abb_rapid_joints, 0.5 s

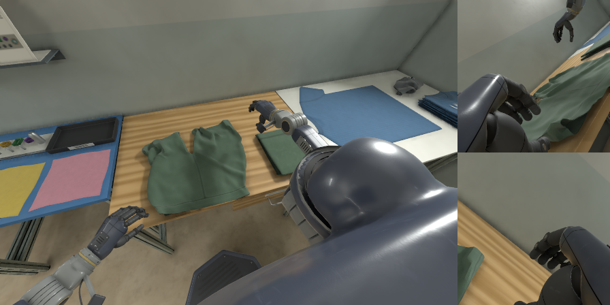R joints 99 51 -85 94 53 -27 -1, 525 -485 272, 52 -8 -85, 84 -13 53, 60, tips 15 9 124, 21 84 125, 4 84 125, -12 85 122, -28 87 109. L joints 71 76 -140 100 33 35 19, 389 108 197, 30 -60 -74, -34 66 -67, 31, tips 15 -24 124, 21 -70 125, 4 -70 125, -12 -70 122, -28 -72 109. Torso joints 574. Base. Head -34 52. Camera 94 -42 769, 51 -35 -78, -56 -83 0
T_ROB_R: MoveAbsJ [99.2,51.1,-85.1,93.8,52.5,-27.5,-1.5], vmax, fine, tool0;
T_ROB_R: g_MoveTo 59.8;
T_ROB_R: Set_thumb [15.1,9.5,124.2];
T_ROB_R: Set_index [20.9,84.0,125.1];
T_ROB_R: Set_middle [4.1,84.5,125.2];
T_ROB_R: Set_ring [-12.4,84.9,121.8];
T_ROB_R: Set_little [-27.8,86.7,109.5];
T_ROB_L: MoveAbsJ [70.8,75.6,-140.0,99.7,32.8,35.4,19.5], vmax, fine, tool0;
T_ROB_L: g_MoveTo 30.8;
T_ROB_L: Set_thumb [15.4,-23.9,124.3];
T_ROB_L: Set_index [20.7,-69.7,125.0];
T_ROB_L: Set_middle [4.1,-69.7,125.2];
T_ROB_L: Set_ring [-12.2,-69.7,121.8];
T_ROB_L: Set_little [-27.5,-72.0,108.9];
Set_torso [573.9];
Set_base [0.0,0.0,0.0];
Set_head [-34.4,51.6];

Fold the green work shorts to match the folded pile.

T_ROB_R: MoveAbsJ [99.2,51.1,-85.1,93.8,52.4,-27.5,-1.4], vmax, fine, tool0;
T_ROB_R: g_MoveTo 59.9;
T_ROB_R: Set_thumb [15.1,9.4,124.2];
T_ROB_R: Set_index [20.9,84.2,125.1];
T_ROB_R: Set_middle [4.2,84.6,125.2];
T_ROB_R: Set_ring [-12.4,85.0,121.8];
T_ROB_R: Set_little [-27.7,86.7,109.5];
T_ROB_L: MoveAbsJ [74.1,77.8,-143.3,101.1,30.8,38.8,19.3], vmax, fine, tool0;
T_ROB_L: g_MoveTo 30.6;
T_ROB_L: Set_thumb [15.4,-23.3,123.9];
T_ROB_L: Set_index [21.2,-70.3,124.9];
T_ROB_L: Set_middle [4.0,-70.1,125.2];
T_ROB_L: Set_ring [-12.5,-69.8,121.1];
T_ROB_L: Set_little [-27.5,-72.1,108.9];
Set_base [23.5,-18.4,0.6];
